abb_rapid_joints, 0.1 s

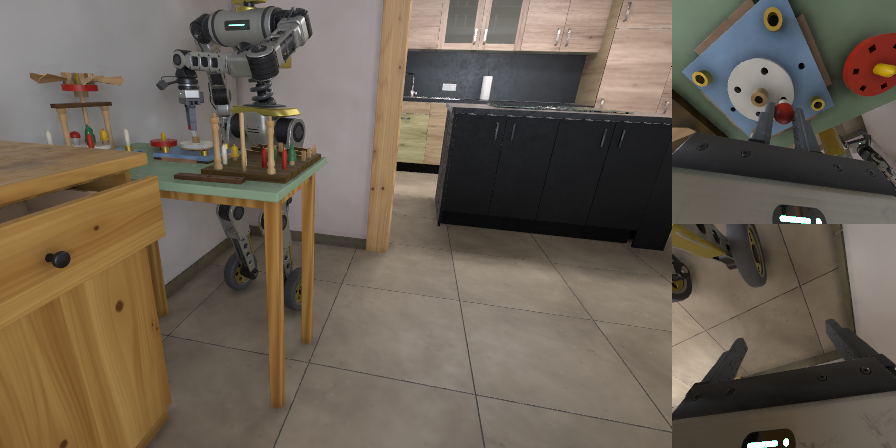R joints -32 16 -30 31 -33 2 -117, -143 -290 469, -7 5 -100, 6 -100 -5, 110. L joints 62 13 -86 101 -117 93 56, 346 -16 877, -1 1 -100, -50 -87 0, 26. Torso joints 465. Base. Camera 1265 1021 1032, -83 -42 -36, -47 88 4
T_ROB_R: MoveAbsJ [-31.6,15.9,-30.4,31.4,-33.0,1.6,-116.7], vmax, fine, tool0;
T_ROB_R: g_MoveTo 110.0;
T_ROB_L: MoveAbsJ [62.1,12.8,-85.8,100.6,-116.7,93.1,56.2], vmax, fine, tool0;
T_ROB_L: g_MoveTo 25.7;
Set_torso [464.5];
Set_base [0.0,0.0,0.0];

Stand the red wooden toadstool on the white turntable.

T_ROB_L: MoveAbsJ [61.7,13.2,-85.6,100.1,-116.4,92.4,55.4], vmax, fine, tool0;
T_ROB_L: g_MoveTo 0.4;
